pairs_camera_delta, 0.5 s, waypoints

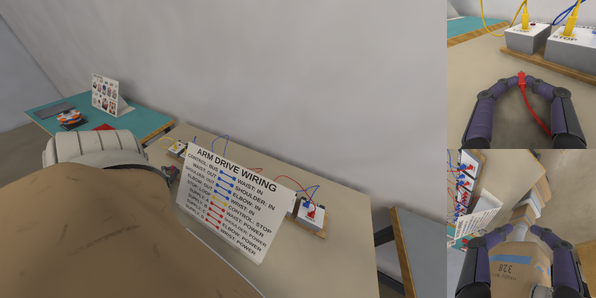R 423 259 85, -39 56 73, 8 81 -58, 28, tips 0 -23 146, 0 22 146. L -309 114 891, -6 -40 91, 100 -4 5, 6, tips 0 12 144, 0 -10 144. Base. Head 50 44. Camera 1527, 0 -72 -69

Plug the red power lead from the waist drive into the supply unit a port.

R: position x=+0 y=+0 z=+0 grip=-1 thumb thumb_x=+0 thumb_y=+0 thumb_z=+0 | L: position x=+24 y=-33 z=-89 rotation rx=+9.9 ry=+12.2 rz=+20.7 grip=-6 thumb thumb_x=+0 thumb_y=-28 thumb_z=-18 index index_x=+0 index_y=+41 index_z=-31 | base forward=+0 left=+0 turn_left=+0.0 | head pan=-0.2 tilt=+0.0
